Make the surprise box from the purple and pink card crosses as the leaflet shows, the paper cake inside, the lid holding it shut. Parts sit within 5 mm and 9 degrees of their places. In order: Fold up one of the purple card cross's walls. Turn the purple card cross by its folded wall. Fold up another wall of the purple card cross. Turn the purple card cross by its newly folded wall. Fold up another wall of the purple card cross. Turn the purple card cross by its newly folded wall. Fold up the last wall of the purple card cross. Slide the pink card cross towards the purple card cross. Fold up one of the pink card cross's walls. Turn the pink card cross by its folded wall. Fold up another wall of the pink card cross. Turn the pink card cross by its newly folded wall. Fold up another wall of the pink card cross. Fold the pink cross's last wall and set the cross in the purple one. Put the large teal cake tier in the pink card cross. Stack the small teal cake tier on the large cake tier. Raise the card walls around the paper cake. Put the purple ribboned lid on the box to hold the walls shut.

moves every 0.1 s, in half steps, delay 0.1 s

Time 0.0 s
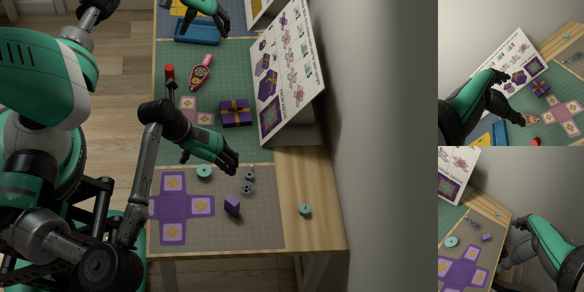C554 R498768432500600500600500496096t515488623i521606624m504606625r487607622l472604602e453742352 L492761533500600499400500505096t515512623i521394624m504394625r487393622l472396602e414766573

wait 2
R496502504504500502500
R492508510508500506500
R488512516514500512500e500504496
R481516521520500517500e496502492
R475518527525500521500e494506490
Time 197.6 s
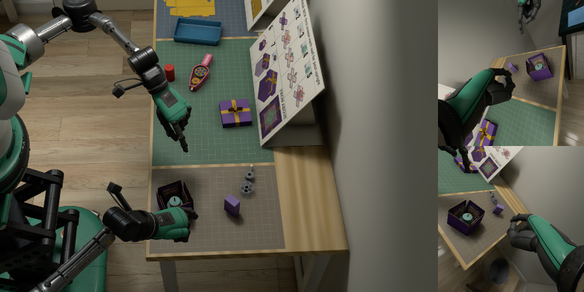C554 R478800400508600504588491547000t533578594i529610621m505540564r490537559l478537555e391760327 L472800474506600494431509572000t533422595i528390622m505460564r490463559l478462554e402768562

B511505500
R502502502 B519509499
B526512499
B532515499
B535516499
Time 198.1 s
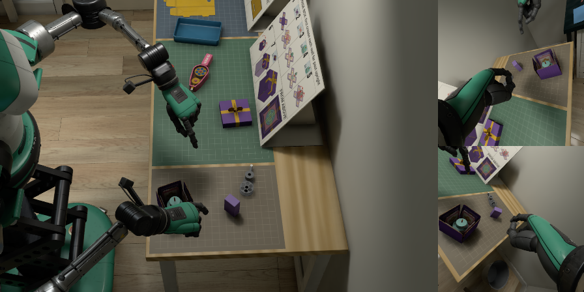C554 R486801404508600504588491547000t533578594i529610621m505540564r490537559l478537555e398760331 L480800478506600494431509572000t533422595i528390622m505460564r490463559l478462554e409768566

B535517499
B534516499
B531515499
B526512499
B520509499
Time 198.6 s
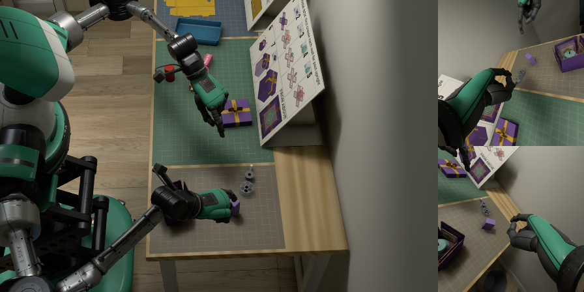C554 R504801413507600504588492547000t533578594i529610621m505540564r490537559l478537555e415760340 L498800488506600493432509573000t533422595i528390622m505460564r490463559l478462554e427768575

B512505500
hold
hold
B500500500
Lt500504505i500499499m500500502
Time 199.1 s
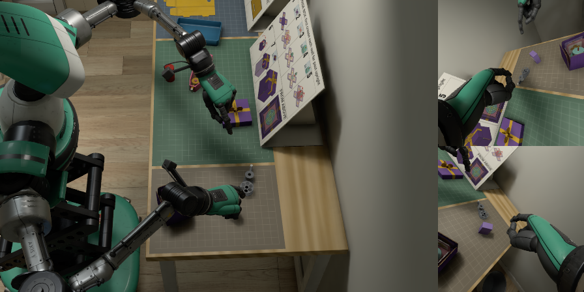C554 R507800415508600504588491547000t533578594i529610621m505540564r490537559l478537555e420760343 L502800489506600494432509573000t533422595i528390622m505460564r490463559l478462554e433768578

Lt500527524i498492495m500496519r500501506l500501502
Lt494567531i495486490m499473544r499490537l500501521
Lt486594513i494484489m499431546r496450556l496477547
Lt484580492i495488490m499421523r499411537l492431540
Lt489551481m500443500r499420507l491414505
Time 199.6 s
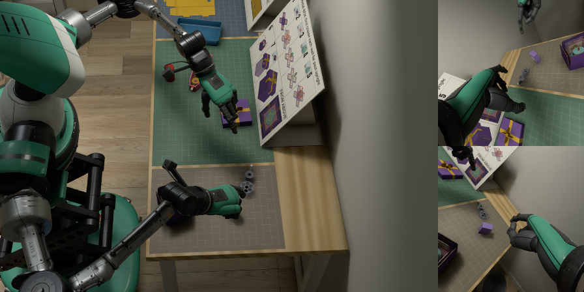C554 R508801415508600504588491547000t533578594i529610621m505540564r490537559l478537555e420760343 L502800489506600494432509573092t523501625i523374611m504414616r490435611l476454594e433768578

Lt496523486m500476494r498456489
Lm500488495r500486492l499476481
Lt500503497r500495496l500493492
L502500508500508500500t499490509i500505505m500503504r500505505l503504505
L509504522502524502500t499481512i500511509m500511509r500511509l503508509
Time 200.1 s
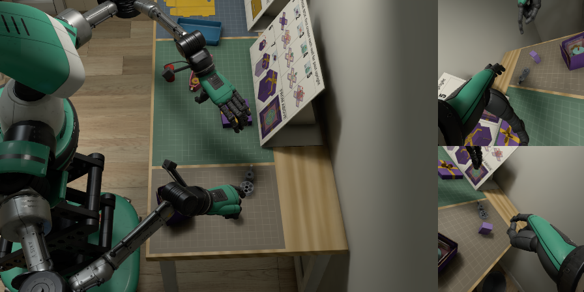C554 R508801415508600504588491547000t533578594i529610621m505540564r490537559l478537555e420760343 L502800489506600494432509573096t516536608i521370607m504370608r488370605l469376584e433768578

L521508543506542504500t499488507i500512510m500512510r500511509l502509509
L530514563510562504500t499493503i500513509m500512509r500512508l501510509
L536518575510568504500i500506504m500505503r500505503l500505504
L536524577508560502500i500506504m500505503r500505503l500503502
L532530571506544500500t500498501
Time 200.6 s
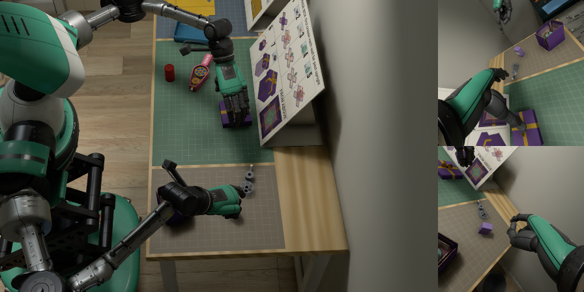C554 R508801415508600504588491547000t533578594i529610621m505540564r490537559l478537555e420760343 L509804504500600498472502596096t515520619i521386619m504386621r488386617l472391599e435770576

L528544565i500503501m500502501
L524552555t501492502i500509503m500505501
L519548541t500502499i501500500m500501500l499497498
L511536526t500501500i500498499m500499500l499496498
L506522514
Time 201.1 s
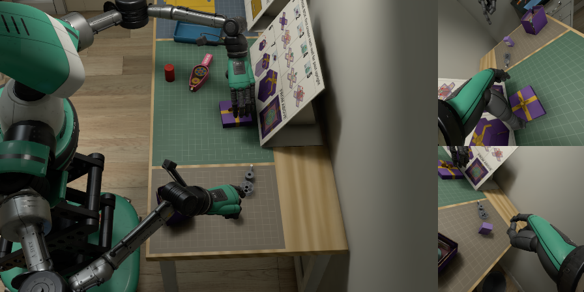C554 R508801415508600504588491547000t533578594i529610621m505540564r490537559l478537555e420760343 L515814518500600500485500599096t515515621i521393623m504391623r488388618l473394601e437775573

L502510506
hold
L500498500500502500500
Ll500501500
hold
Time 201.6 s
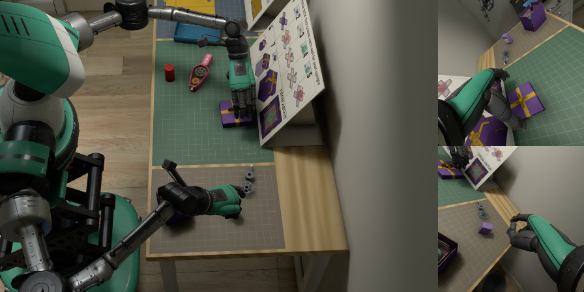C554 R508801415508600504588491547000t533578594i529610621m505540564r490537559l478537555e420760343 L515817520500600500486500599096t515517620i521389621m504389623r488388618l472390599e437776573

L500506500e498496502
L500522502e498500502
L500538504l500500501
L500548504
L500546504
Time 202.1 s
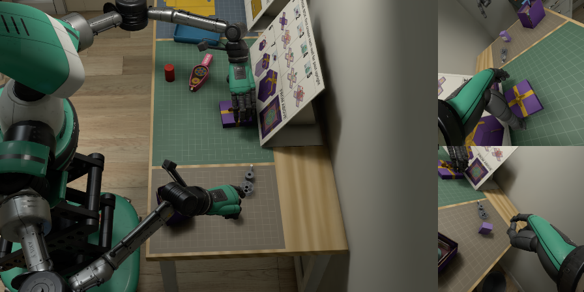C554 R508801415508600504588491547000t533578594i529610621m505540564r490537559l478537555e420760343 L516823520500600500486500599096t515517620i521389621m504389623r488388618l472391599e437776573

L500542502
L500534500
L500524500l500499499
L500514500
hold
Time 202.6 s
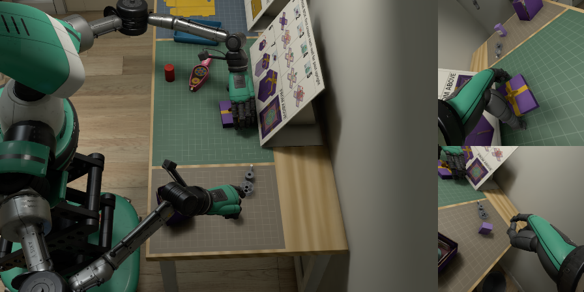C554 R508801415508600504588491547000t533578594i529610621m505540564r490537559l478537555e420760343 L516832521500600500486500599096t515517620i521389621m504389623r488388618l472392600e437780572

L500502500l499497498
hold
hold
L498500500l500500499
hold
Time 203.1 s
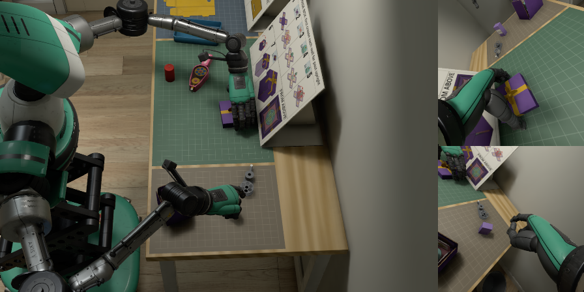C554 R508801415508600504588491547000t533578594i529610621m505540564r490537559l478537555e420760343 L516833521500600500486500599096t515517620i521389621m504389623r488388618l472390599e437781572

Lt500495503i500503502m500505503r500504503l500508505
Lt500489504i500508504m500510503r500510503l500510506
Lt500487503i500510504m500512502r500512502l500510505
Lt500488502i500510503m500511501r500511501l500504502
Lt500494500i500508501m500505500l500503501
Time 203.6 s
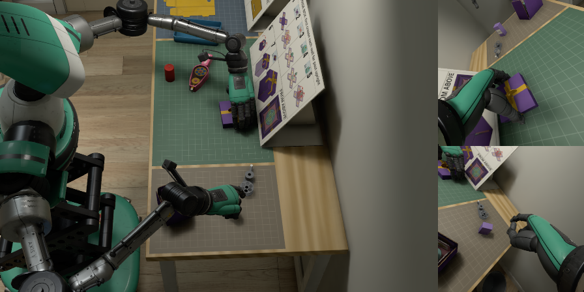C554 R508801415508600504588491547000t533578594i529610621m505540564r490537559l478537555e420760343 L516833521500600500486500599092t515506624i521398625m504400625r488399621l473404606e437781572

Lt500510497i500501500m499500500r500505500l500501500
Lt500505499i500500501r499500500
Lt500499500i500503501m500501500r500501500l500499500
Lt500493502i500507501m500503500r500502500l500500501
Lt500496501i500498499m500501500r500502500
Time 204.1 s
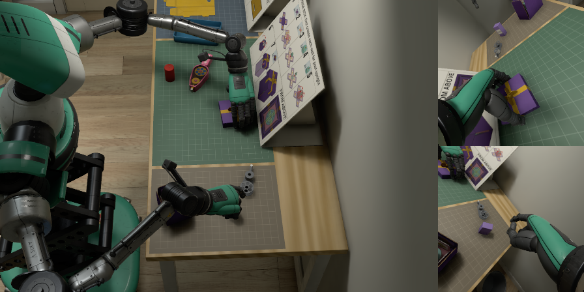C554 R508801415508600504588491547000t533578594i529610621m505540564r490537559l478537555e420760343 L516833521500600500486500599091t515509623i521403626m504402625r488403622l472404607e437781572

Lt500496501i500495499m500505500r500503500
Lt500492502i500499500m500501500r500501500
Lt500487502i500504501m500502500
L500494500t500485502i500506501r500502500
L500484500t500488501m500504500
